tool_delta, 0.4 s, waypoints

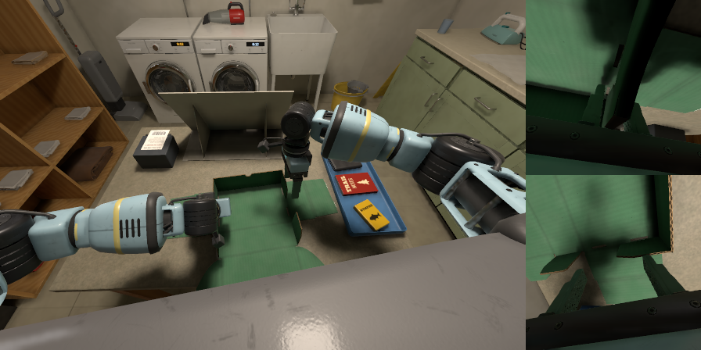R 87 483 349, 1 98 -18, -14 18 97, 81. L -154 551 316, -9 80 59, -99 -1 -15, 25. Base. Head -10 52. Camera 576, 0 78 62, 100 0 0

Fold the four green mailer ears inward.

R499500508503499500501 L499499500500499500515 E501500
